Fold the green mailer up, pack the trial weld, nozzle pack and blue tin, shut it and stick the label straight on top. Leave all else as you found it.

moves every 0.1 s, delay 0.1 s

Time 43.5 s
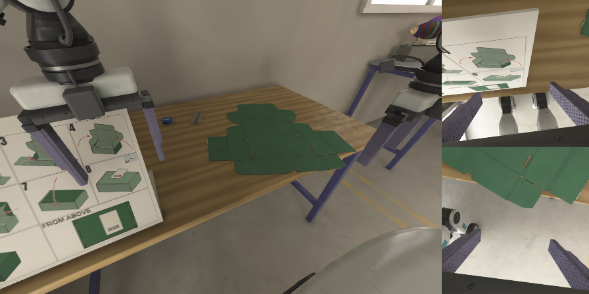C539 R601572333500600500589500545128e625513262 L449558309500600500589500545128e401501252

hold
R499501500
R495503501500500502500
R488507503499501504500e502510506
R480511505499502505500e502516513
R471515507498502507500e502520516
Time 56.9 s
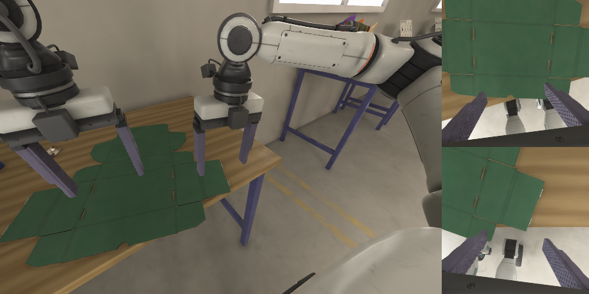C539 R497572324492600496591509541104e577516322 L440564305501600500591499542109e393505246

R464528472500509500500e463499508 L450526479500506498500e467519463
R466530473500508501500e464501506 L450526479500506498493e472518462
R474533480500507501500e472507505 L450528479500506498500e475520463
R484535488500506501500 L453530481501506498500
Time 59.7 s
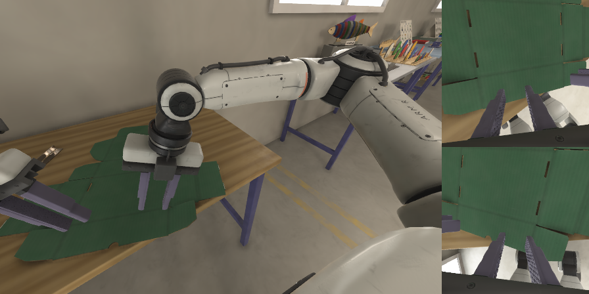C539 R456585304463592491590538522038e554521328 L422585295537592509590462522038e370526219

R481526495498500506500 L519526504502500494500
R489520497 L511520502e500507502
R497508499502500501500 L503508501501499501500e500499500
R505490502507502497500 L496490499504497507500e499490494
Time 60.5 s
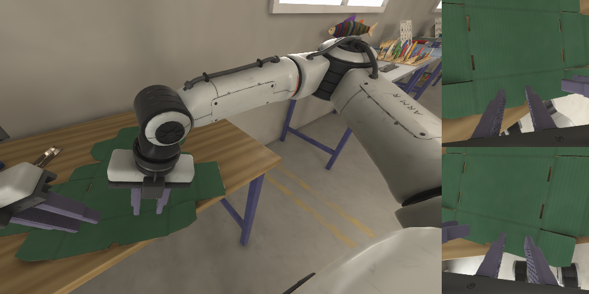C539 R454587303465594507592532523035e547517327 L424587296527594522592468522038e369526215

R530497508519503488485 L470497492510497519500
R523502507520502488500 L476502495511498519485
R514506505520502489493 L484506497512498519478
R507505503518501495500 L492505500513499513500
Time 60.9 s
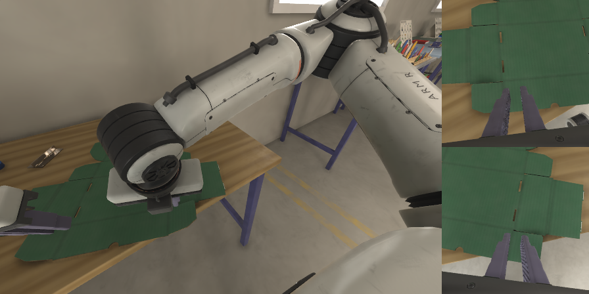C539 R465584306483592535597509524020e539506322 L412584293499592539597492523020e368523207

R502503502514500501487 L498503501513500506487
R500501501508500502500 L500501501509500503500
R500501500503500500500 L500501500503500501500
hold
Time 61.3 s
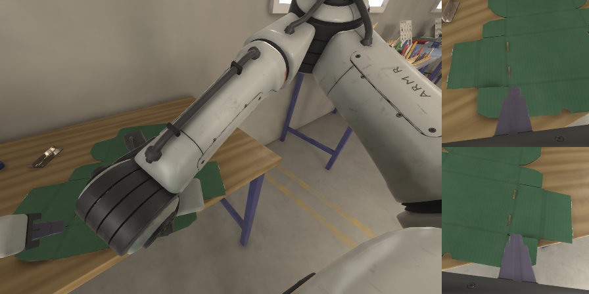C539 R467586307486583554597501524000e529502318 L410586293486583555597500524000e367526203

hold
hold
R504503500488500501526 L490503499490502495526
R508505500477500501540 L480505498480503489540
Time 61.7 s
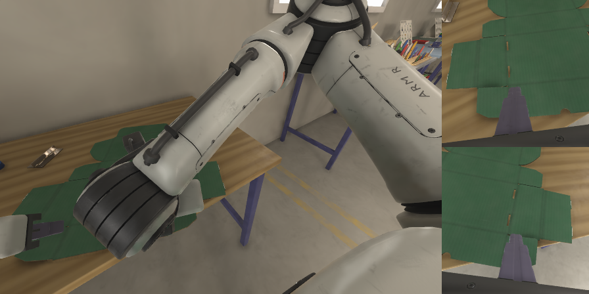C539 R467586307487584552597500524000e528502318 L410587293488584553597500523000e367526203

R509505502473499501540e552518518 L478504499477504487540
R508504500473499501540 L478504498477504487540
R509505500474500502540 L478506497477504487540
R508509500476500502527 L481510497479504488540
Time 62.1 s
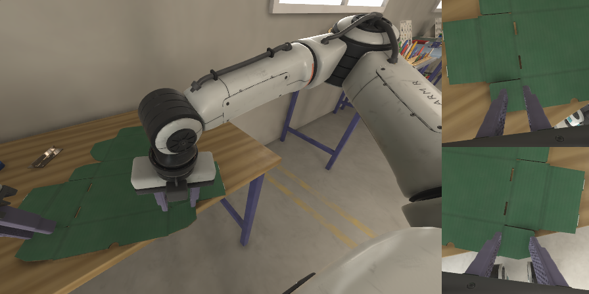C539 R471588307485597520597511523053e548510325 L401588293505597525597490520030e368524207

R504518500485500501500 L489517499487502493532
R501524499494500500500 L497524499495501498500
R500517499 L500517499499500500500
hold
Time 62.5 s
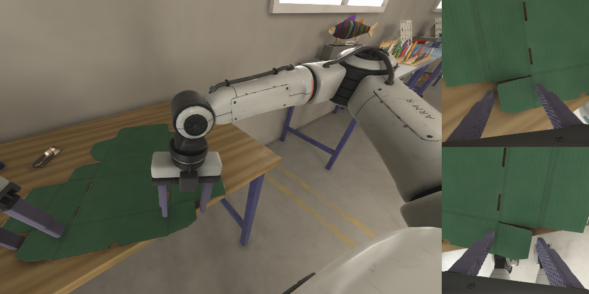C539 R473596307483598496597518519080e557520327 L396596292518598503597482519080e369527216

L499500500
L499500500
R499500500
hold
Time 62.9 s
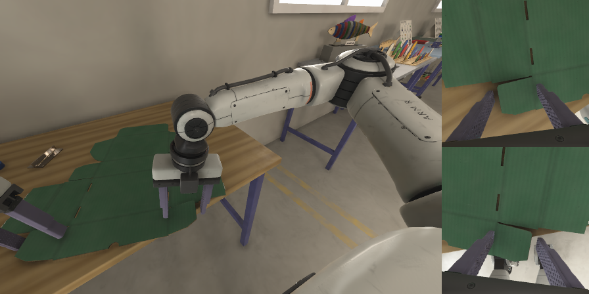C539 R473597307483598496597518519080e557521328 L396597292517598504597482519080e369527216

R496500499 L503500501
R491500498 L509500503e502495505
R488496498 L512496503
R490488499 L510488502
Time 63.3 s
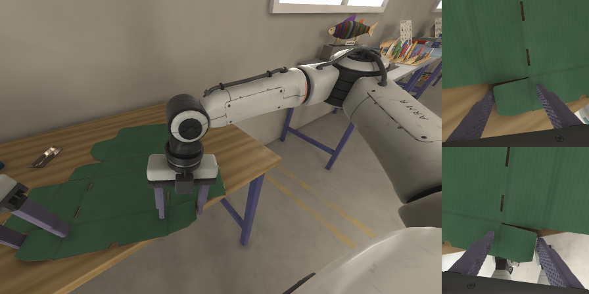C539 R470596307483598496597518519080e555521328 L398596292517599504597483519080e369526217

R489481498500499501492 L511482502500500499491
R487479497500499502500e492487497 L514479503500500498500
R484480497499500504478 L517479504501501496477
R481480497499500506500 L520481504501500494500
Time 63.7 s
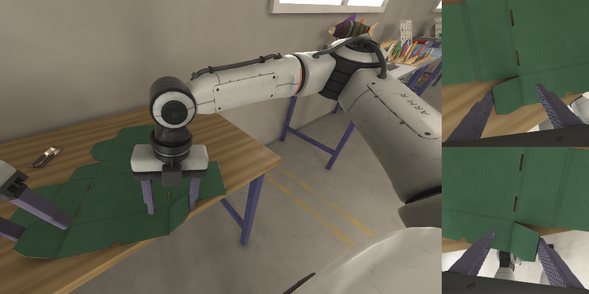C539 R466588306482598496596518520076e551517327 L403588293518598504596482520081e370523218

R478485495498500508479 L522486504502500491472
R476491495497500511500 L524492505503500488500
R475500495497500513494 L525500506502500487494
R474509494498500513500 L526509506502500488500
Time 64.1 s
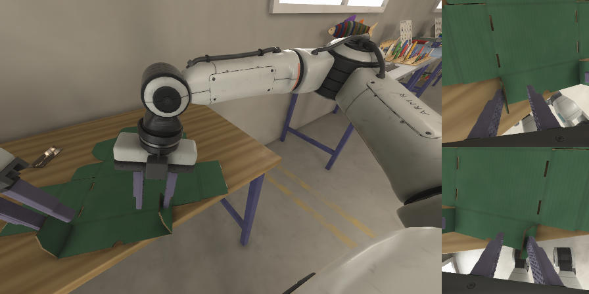C539 R457583304471596494594529519044e550517327 L411583295529595506594470519045e370523219

R475518494498500510500 L525517506502500490500
R478525495498500507500 L521525504502500493500
R485524497499500505500 L515524503501500495500e500509503
R493515499 L508516501e500504501
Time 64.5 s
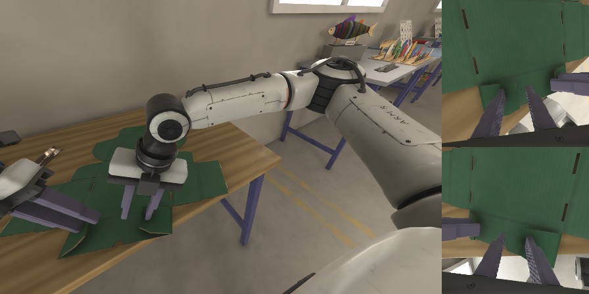C539 R446592302457590491588544518038e548525328 L422592297544590509588456518038e370529220

R501499500504502498500 L500500500503499503500
R507486502510504493500e487472494 L492484498507497510500
R514477503515505490497 L484476497510495516497
R522478504518505489500 L479477495511494518500
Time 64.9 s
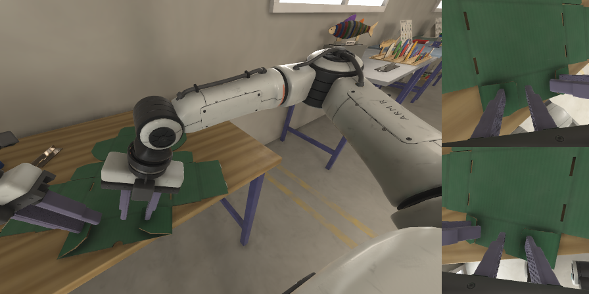C539 R447589302462592502591537519038e544521327 L421589297535592517591462518038e369527217

R527486506519505488492 L474485495512495518492
R530493507519504487500 L470493494512496519500
R527499507519503487490 L472500494512497519490
R519505506520502488500 L480505497513498519500
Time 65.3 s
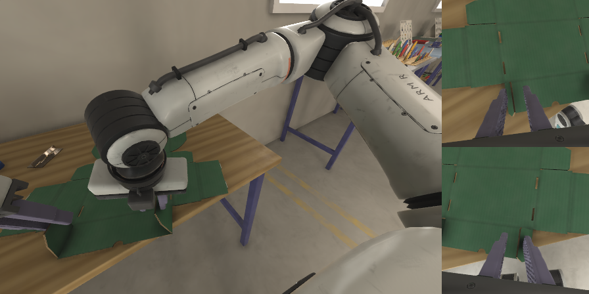C539 R459584305480593530597514520021e537506322 L409584295506593536597486520021e368523207

R511506504520501491493e464483480 L489506500514499516493
R504503502518501498500 L495504501515500509500
R500501501513500502487 L499502501512500504487
R500502500 L500501500506500501500
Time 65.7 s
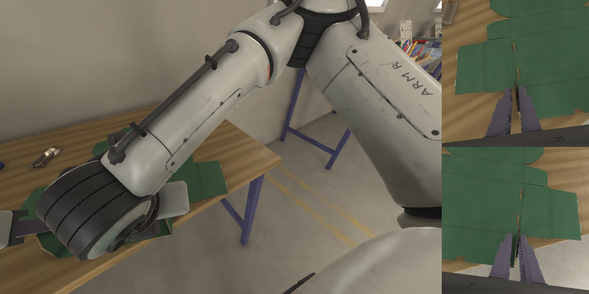C539 R463586306489584553598500520013e524499314 L405586295489584553598500520014e367526199

R501502501501500499500
hold
hold
hold
R502502507489500497500 L502502505490499498500
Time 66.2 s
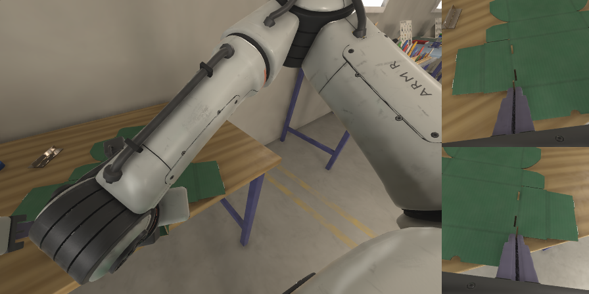C539 R462585306488581558598500520002e521499313 L405586295488581557598500520002e367527197

R504501513479498494500 L504501508480498495500
R509501517475497494500 L509500508475496494500e510476551
R513502516475495493500 L515501505476495494500
R516503516475494492500 L519503503476494493500
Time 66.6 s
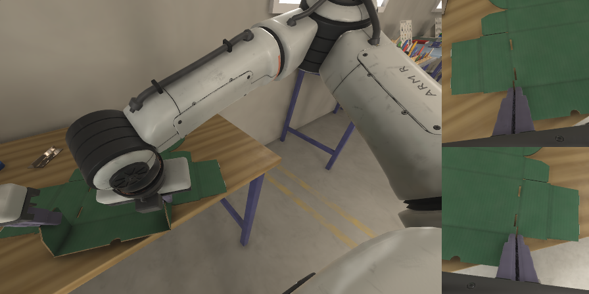C539 R463585310491591541597500522002e534503320 L406585297491591540597500522002e369520211

R517505516475494492500 L521504502476493492500
R518506516475493491500 L522505502476493492500
R518508516476492490500 L523507502477493491500
R516509516476493489500 L521508502477493490500
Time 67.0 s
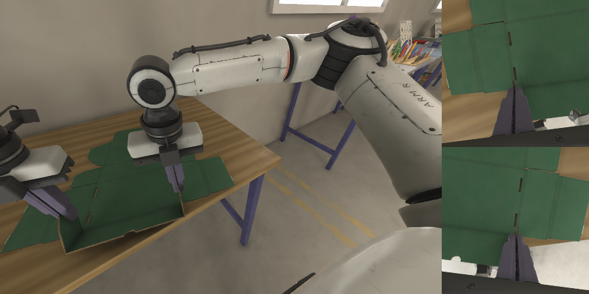C539 R470585318499600502595501533002e546513326 L415585298499600501594501533002e378516233

R514510515477493489500 L519509502478493490500
R511513516478494489500 L516512504479493490500
R508517517480494490500 L513516507481494490500
R502527517488496494500e470521496 L505526511489496494500
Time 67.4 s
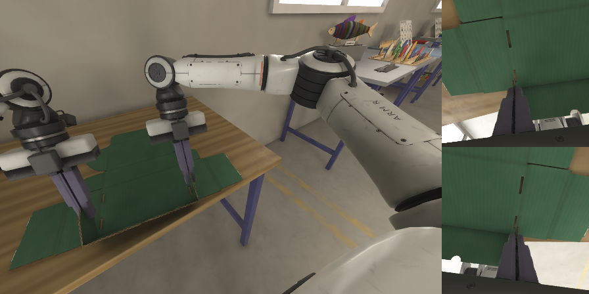C539 R476586324515593467591500542002e538523327 L423587299515593466591501542002e389522251

R497536517498498498528 L498534515499498499528
R499532512 L499530511
L501519505
L502510501
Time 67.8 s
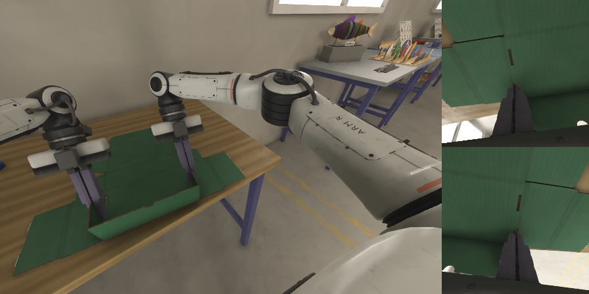C538 R476592330522586454590500544002e526529325 L423593304522587456590500544002e398530260

R500502502
hold
R498500503502500502531 L498499503502500500531
R495497514508500507500 L492496512509500502500e493487492
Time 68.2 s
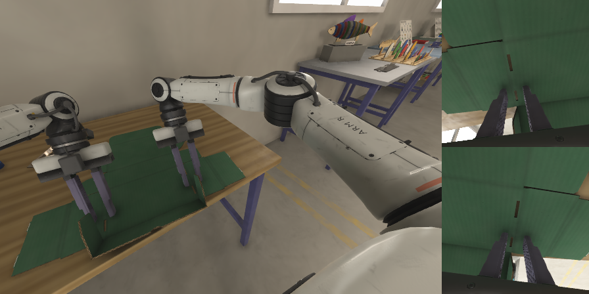C539 R476596330522588457589500545030e528530326 L424596304521588458589500545030e397530258

R492494527515500512529 L483494522518499505529e485482486
R490494541518501514500 L472494531522499507500
R489497551519501515500 L463497537523499507500
R491501558517501514500 L457501540521499507500
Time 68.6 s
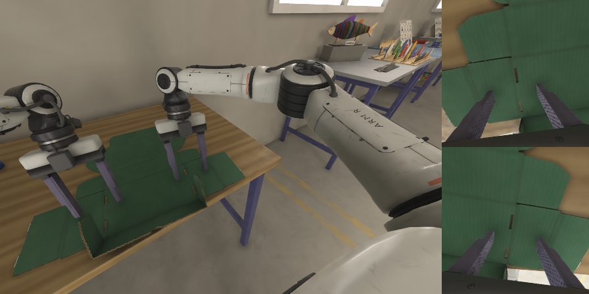C539 R473595342508597475589504545080e536525327 L416595313515597479589496545080e391525253

R494504556514501511500e508501502 L457504537517499506500
R497504536508501506500 L472504523510499503500
L490502508
hold
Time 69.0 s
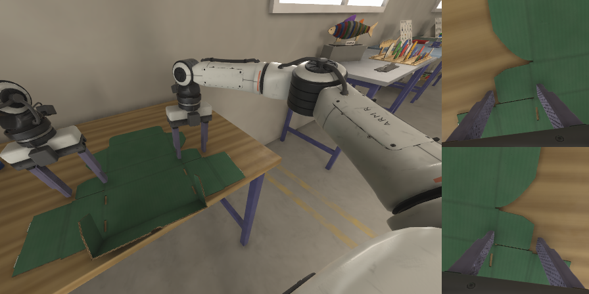C539 R471595363493600495589509545080e540525327 L400595327508600503589491545080e388525250

hold
hold
hold
R498507500 L499506500
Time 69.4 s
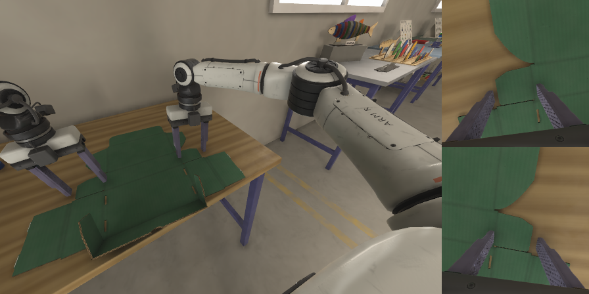C539 R471595363492600496589509545080e540525328 L400596327508600504589491545080e388525250

R497512499 L498512501
R498510499500501500500 L498510501
hold
hold
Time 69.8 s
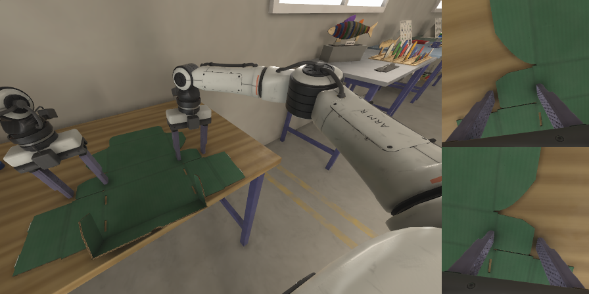C539 R470598363492600496589509545080e540527328 L400598328508600504589491545080e388526250

R494502497 L504502502
R490501494 L508501504
R491500495 L508500504
R496498498 L505498503
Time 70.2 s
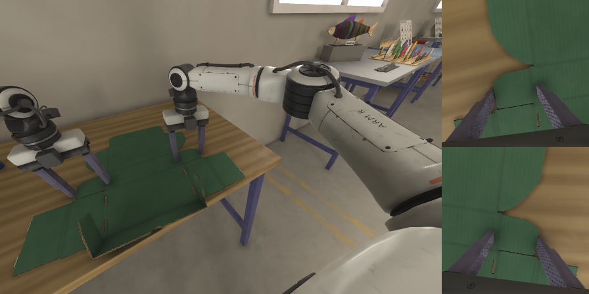C539 R468598362493600496589508544081e538527328 L401598328507600504589492545081e389526251

R497493498 L504493502
R495487497 L505487503
R493482496499499502500 L507482504501501498500
R490480495499499503491 L510479505502501497491
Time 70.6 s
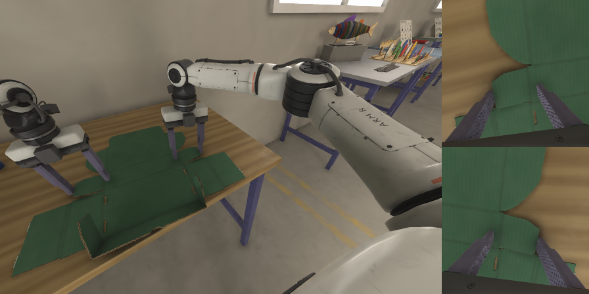C539 R467594362493600496589508544081e538526327 L402595329507600504589492545081e390525252

R487479493498500504500 L514479506502500496500
R484479492497500506477 L517479508503500495477
R480482490496499509500e500494499 L520482510504501492500
R476488487494499511464 L527489513506501488483
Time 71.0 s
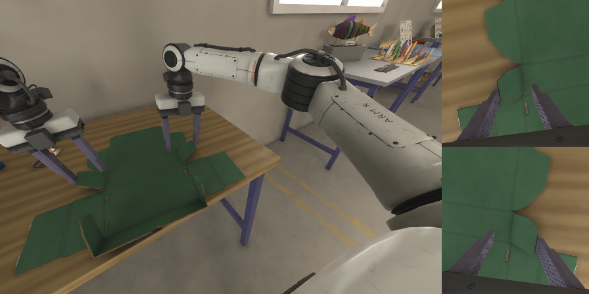C538 R464584361488599495589513544069e536523327 L405584331511599507588487545060e391522252

R472500484492499513500 L527499514506501486500
R473510486491499514494 L526509513506501484494
R476520487492499513500 L526519513506500485500
R478527488493500511500 L523527512505500488500e494520498
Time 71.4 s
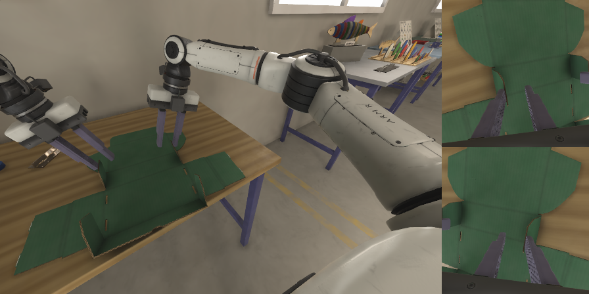C538 R452580355470594485584534543038e537523327 L416580337530594516584466542037e390523252

R477526489495500509500 L521530512505500491500
R482524491498500506500 L518525509504500495500
R489519494499500503500 L511519505502500497500
R497509499 L504508502500500499500
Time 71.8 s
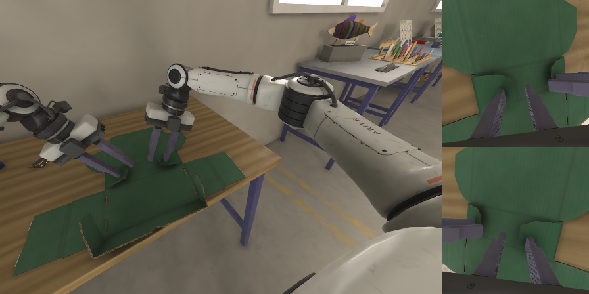C539 R445593350460589480580545540038e538532328 L424593340540589520580455540039e389531252

R504491502501500495500 L496491498496500504500
R510480505503499489497 L490480495492501509497
R516478509504498486500e479474492 L484477492491501511500
R522483511504499484491 L479483489490501512500
